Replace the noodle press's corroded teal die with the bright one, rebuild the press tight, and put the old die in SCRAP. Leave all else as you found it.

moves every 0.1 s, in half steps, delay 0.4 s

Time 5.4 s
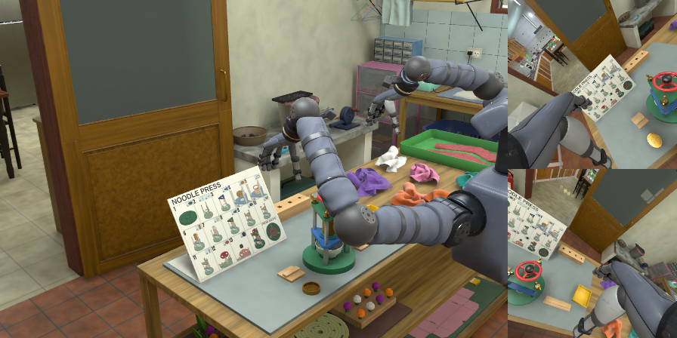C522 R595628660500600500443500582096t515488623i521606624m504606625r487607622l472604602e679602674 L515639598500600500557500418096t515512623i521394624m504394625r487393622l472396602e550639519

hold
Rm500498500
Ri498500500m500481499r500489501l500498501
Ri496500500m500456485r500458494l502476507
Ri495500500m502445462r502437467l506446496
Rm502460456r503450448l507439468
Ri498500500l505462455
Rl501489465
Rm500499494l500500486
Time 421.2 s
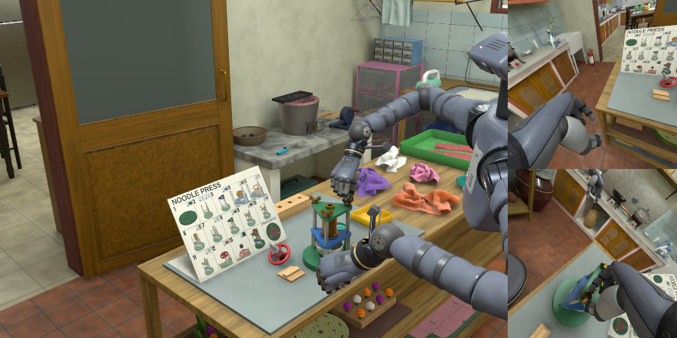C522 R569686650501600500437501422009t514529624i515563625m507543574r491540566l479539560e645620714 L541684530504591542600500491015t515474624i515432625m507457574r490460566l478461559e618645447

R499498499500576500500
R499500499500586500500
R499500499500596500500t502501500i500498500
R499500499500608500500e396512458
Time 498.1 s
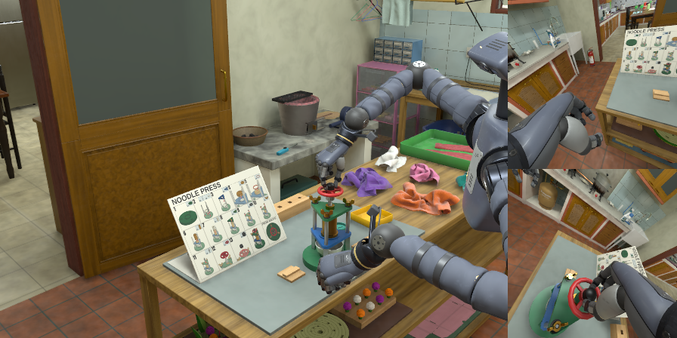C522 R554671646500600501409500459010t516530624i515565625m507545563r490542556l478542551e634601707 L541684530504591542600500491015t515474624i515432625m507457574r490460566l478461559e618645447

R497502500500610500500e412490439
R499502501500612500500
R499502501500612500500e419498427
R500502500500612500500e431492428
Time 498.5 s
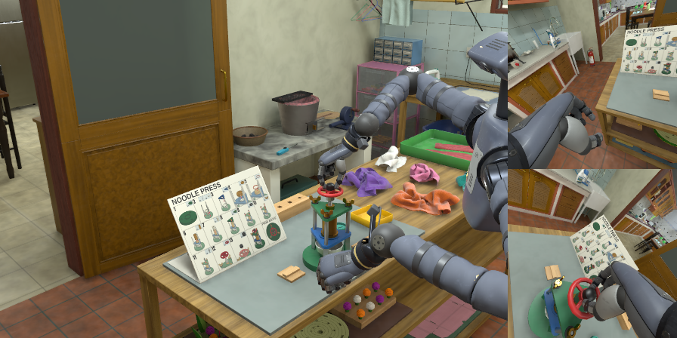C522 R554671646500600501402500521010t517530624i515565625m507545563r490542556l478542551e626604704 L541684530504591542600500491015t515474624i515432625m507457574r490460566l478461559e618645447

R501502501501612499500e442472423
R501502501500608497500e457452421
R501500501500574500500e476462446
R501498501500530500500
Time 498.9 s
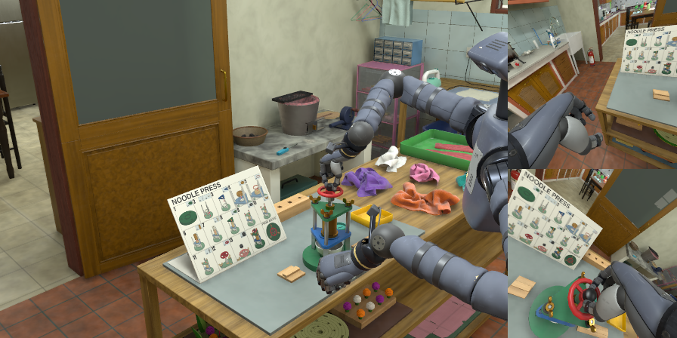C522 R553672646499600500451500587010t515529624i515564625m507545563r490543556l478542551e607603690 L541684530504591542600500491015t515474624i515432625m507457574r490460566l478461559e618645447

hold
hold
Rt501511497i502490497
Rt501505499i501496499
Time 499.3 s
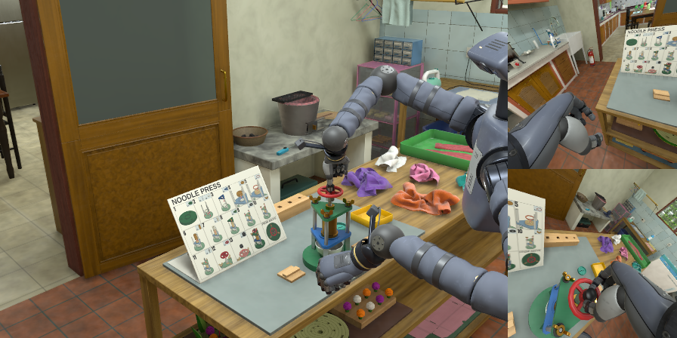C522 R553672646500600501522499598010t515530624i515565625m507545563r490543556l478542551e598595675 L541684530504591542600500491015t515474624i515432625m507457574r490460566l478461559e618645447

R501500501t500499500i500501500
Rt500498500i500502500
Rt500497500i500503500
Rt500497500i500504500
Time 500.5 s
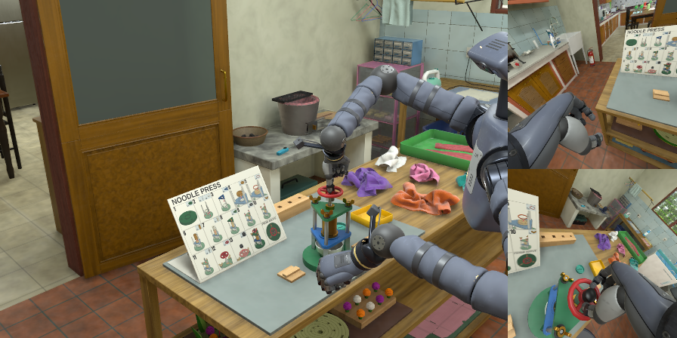C522 R554672646501600501523499597017t515524624i515570625m507544565r490542558l478541552e598595675 L541684530504591542600500491015t515474624i515432625m507457574r490460566l478461559e618645447

R500500500500390500500m500501502r500500502
R500500500500390500500r500500502l501500501e582510571
R500500500500390500500
R501498501500402500500r500500502l500500501
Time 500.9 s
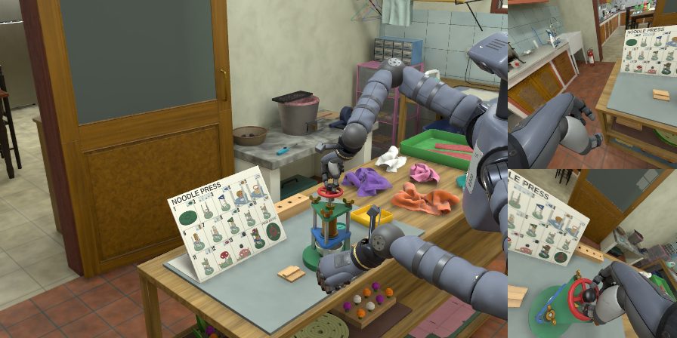C522 R554672646500600500453500588018t515524624i515570625m506543572r490541562l478540557e607592685 L541684530504591542600500491015t515474624i515432625m507457574r490460566l478461559e618645447

R501500501499420499500r500499501l500499501e551500527
R499502501499428499500e533486510
R497500500500434500500
R497498500499440501500e515518514
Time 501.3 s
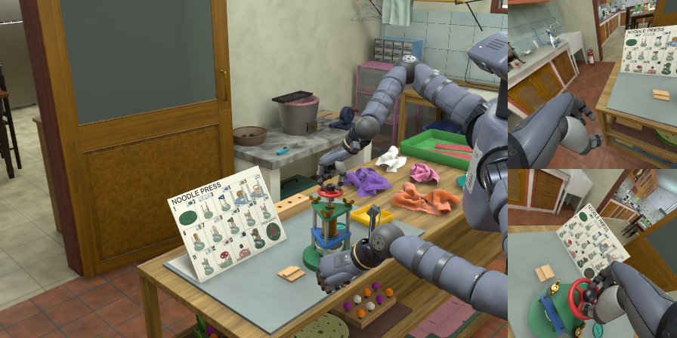C522 R554672646500600501403500523018t515524624i515570625m506544574r490541565l479540558e624593700 L541684530504591542600500491015t515474624i515432625m507457574r490460566l478461559e618645447

R499498501499442501500e511546522
R500500503500442500500e504562523
R501502504500438500500
R501502501500434500500
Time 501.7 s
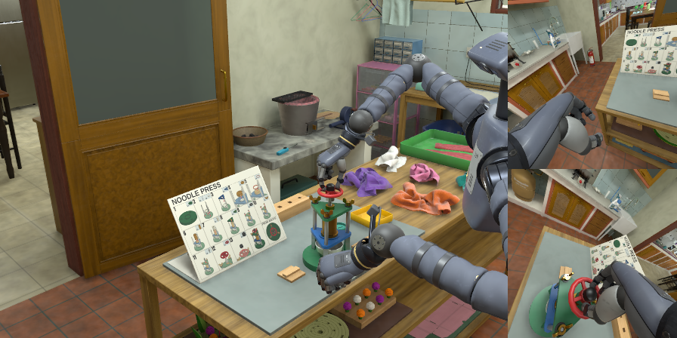C522 R554672646500600501406501466018t515524624i515570625m506544574r490540566l478539559e632593704 L541684530504591542600500491015t515474624i515432625m507457574r490460566l478461559e618645447

R500500497500430500500
R500500497501420499500
R500500500501406499500e441524472
R499500501500396500500
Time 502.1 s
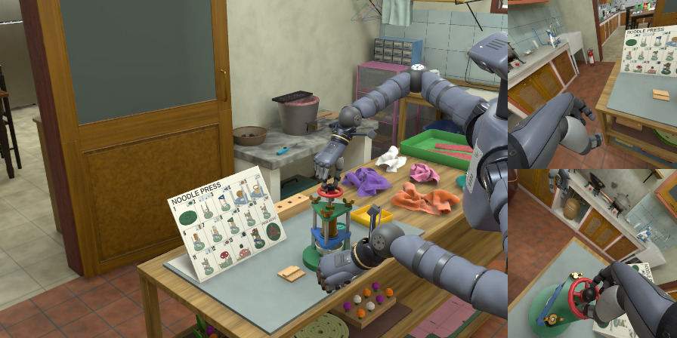C522 R554672647500600501430500429018t515524624i515570625m506544574r490540566l478539559e633604708 L541684531504591542600500491015t515474624i515432625m507457574r490460566l478461559e618645447

R499500499499390499500
R500500497500388497500e413512435
R499500499501388499500
R500500500501388501500e430498431
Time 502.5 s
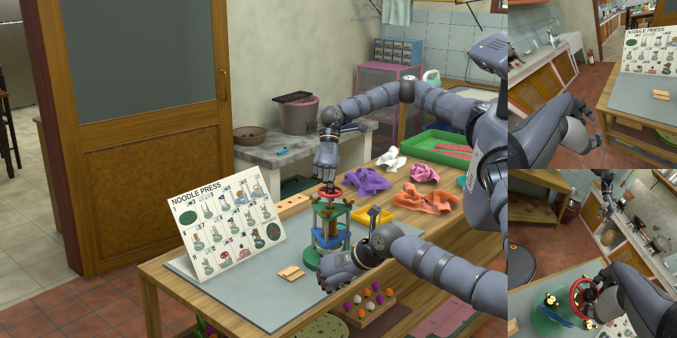C522 R554672647500600501484501401018t515524624i515570625m506544574r490540566l478539559e624611705 L541684530504591542600500491015t515474624i515432625m507457574r490460566l478461559e618645447

R501500501503388500500
R501500501503414500500e456490448
R500500500503460500500
R500500503503490500500
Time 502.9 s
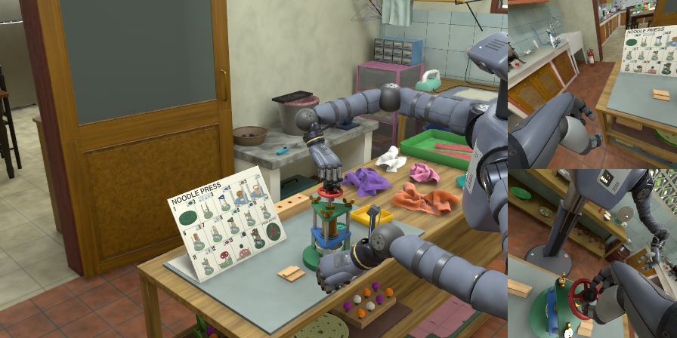C522 R554672646500600500563500422018t515524624i515570625m506544574r490540566l478539559e606615692 L541684530504591542600500491015t515474624i515432625m507457574r490460566l478461559e618645447

hold
hold
hold
Rt500504500i500496500
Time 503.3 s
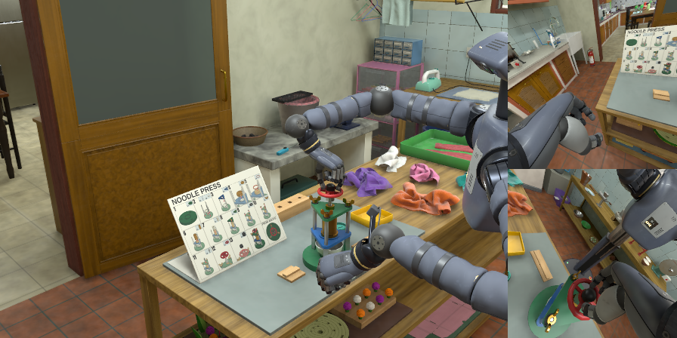C522 R554672646500600500596500471018t515524624i515570625m506544574r490540566l478539559e598614682 L541684530504591542600500491015t515474624i515432625m507457574r490460566l478461559e618645447

Rt500505500i500495500
Ri500495500
Rt500504500i500495500
Rt500499500i500497500
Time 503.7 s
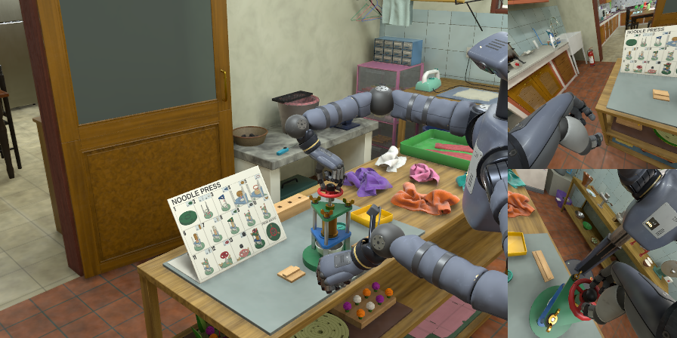C522 R554672646500600500596500472018t515524624i515570625m506544574r490540566l478539559e598614682 L541684530504591542600500491015t515474624i515432625m507457574r490460566l478461559e618645447

Rt500504499i500495499
Rt501510497i501491497m500500497r500500498l501501498
Rt502514496i502488496r500500497
R500500500500508500500m500500497r500500497l501500497
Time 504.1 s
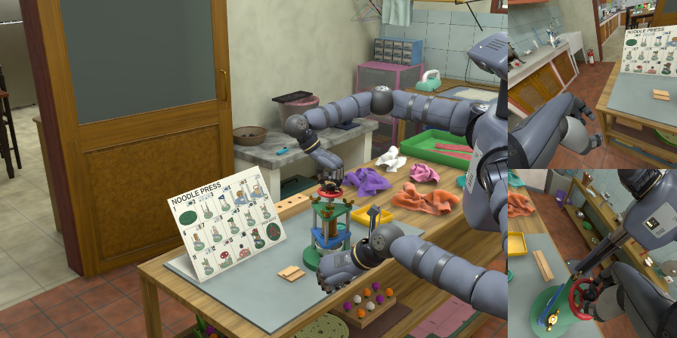C522 R554672646500600501596500472012t515528625i515565626m506544574r490540566l478539559e598614682 L541684530504591542600500491015t515474624i515432625m507457574r490460566l478461559e618645447

R500498500500548500500t501513497i501487497m500500497r500500497l500500498
R500498500500590500500i501487496m500500497r500500497l500500498e542504551
R500500500499606501500m500500497r500500497l500500498
R500500500500610503500e568494568
R500500500500612503500i502487496m500500497r500500497l500501498
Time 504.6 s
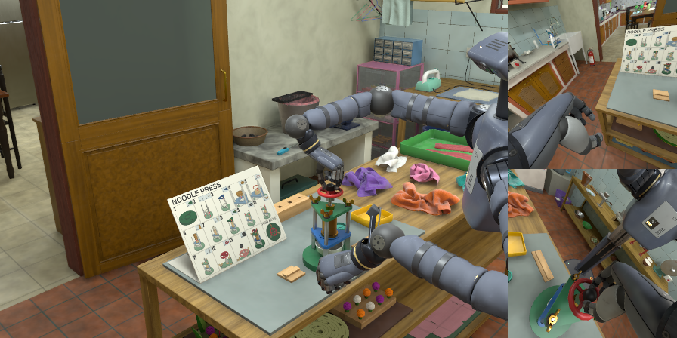C522 R554672646500600501595500470010t515529624i516564625m506544571r490540563l479540557e598614682 L541684530504591542600500491015t515474624i515432625m507457574r490460566l478461559e618645447

R500500500499610501500e585488563
R500500500499608501500m500500497r500501498l500501498
R500500500499606501500
R500500500499592501500m500501498r499501499l500501498e557468525
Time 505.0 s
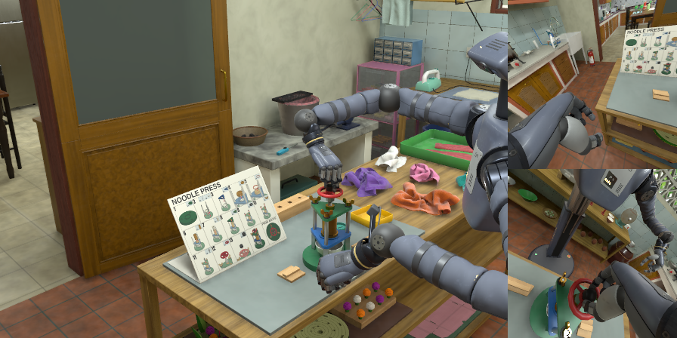C522 R554672646500600501549501413010t515529624i515564625m506544568r491540560l479540554e609614695 L541684531504591542600500491015t515474624i515432625m507457574r490460566l478461559e618645447

R500498500499576501500
R500498500500570500500e524450500
R500498500500566500500m500500499r500502499
R500500500500562500500
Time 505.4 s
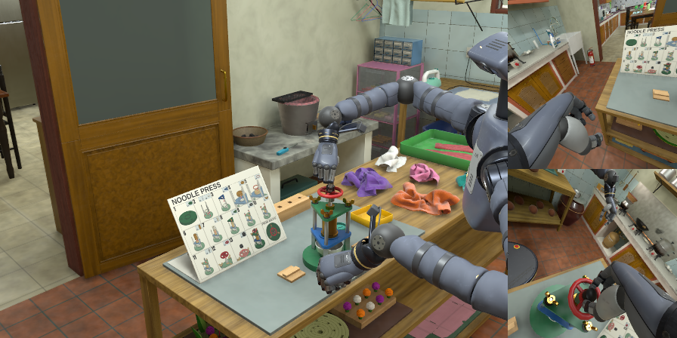C522 R554672646500600501469501405010t515529624i515564625m507544564r491540558l478541552e627611706 L541684530504591542600500491015t515474624i515432625m507457574r490460566l478461559e618645447

R500500500500560500500e504488499
R500500500500560500500e498526507
R500500500500570500500e488546508
R500500500501580501500
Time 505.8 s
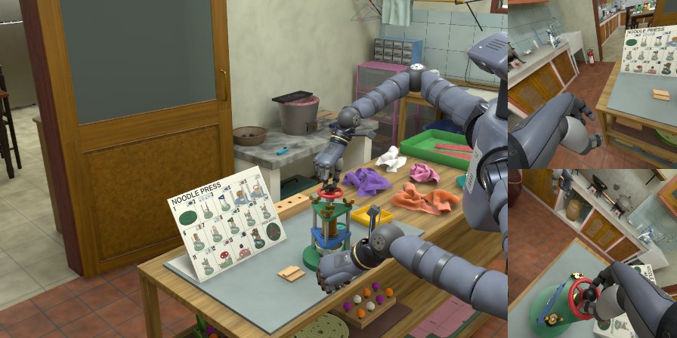C522 R554673646500600501424501435010t515529624i515564625m507545563r490541557l478542551e633601707 L541684530504591542600500491015t515474624i515432625m507457574r490460566l478461559e618645447

R500500500501590501500
R500500500500600500500
R500500500500608500500
R500500500500612500500e411490432
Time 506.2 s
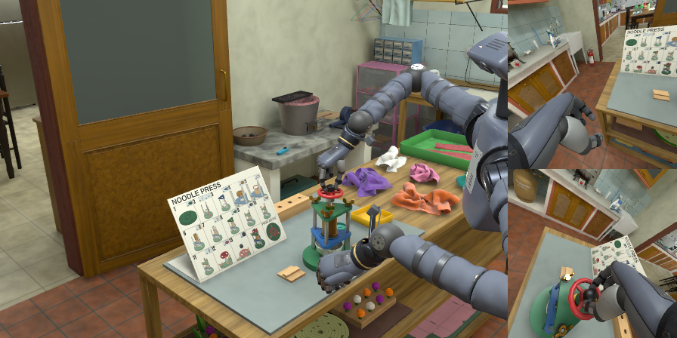C522 R554673646501600500402501478010t515530624i515564625m507545563r490543556l478542551e632603707 L541684530504591542600500491015t515474624i515432625m507457574r490460566l478461559e618645447

R500500500500612500500
R500500500501612499500e426502432
R500500500501612499500e436482425
R501500501501612499500e450454419
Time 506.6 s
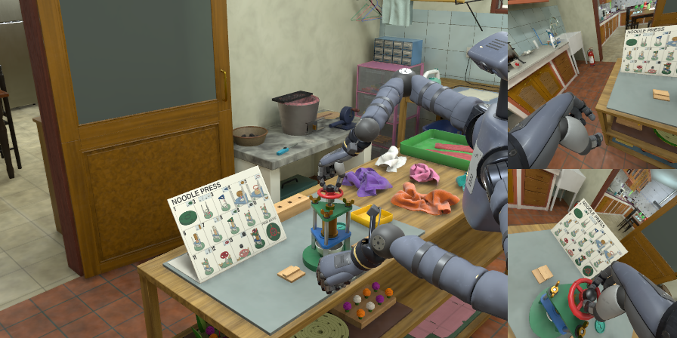C522 R554673646500600500413500550010t515530624i515564625m507545563r490543556l478542551e618604700 L541684530504591542600500491015t515474624i515432625m507457574r490460566l478461559e618645447

R503498500500594500500t499512496e466464437
R501498499501550501500
hold
hold
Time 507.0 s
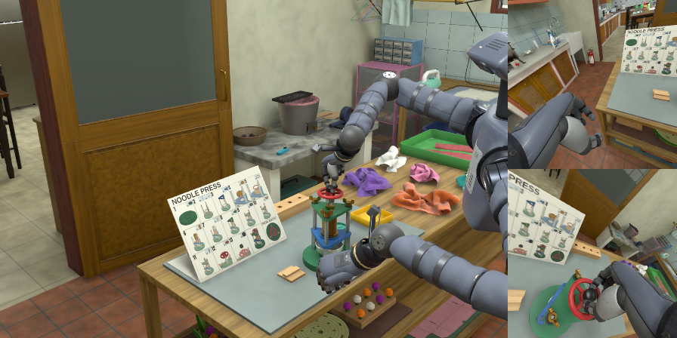C522 R553673646500600500481500598010t515529624i515564625m507545563r490543556l478542551e602602684 L541684530504591542600500491015t515474624i515432625m507457574r490460566l478461559e618645447

hold
Rt500508498i501492498
Rt500501500i500499500
Rt500499500i500501500
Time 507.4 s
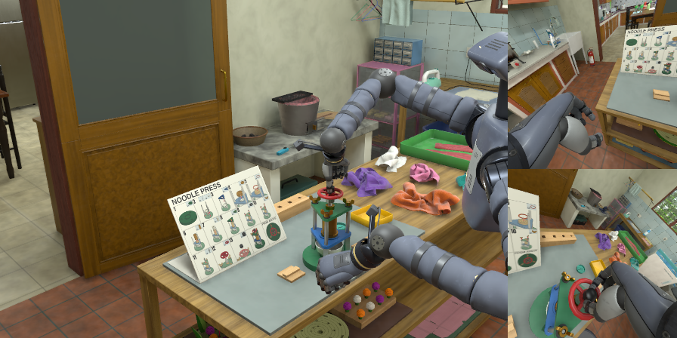C522 R553673646500600501524499597010t514529624i515564625m507545563r490543556l478542551e597598676 L541684530504591542600500491015t515474624i515432625m507457574r490460566l478461559e618645447

Rt500497500i500502500
Rt500496500i500503500
Ri500503500
Rt500498500m500500501
Rm500499505r500498503l500499501
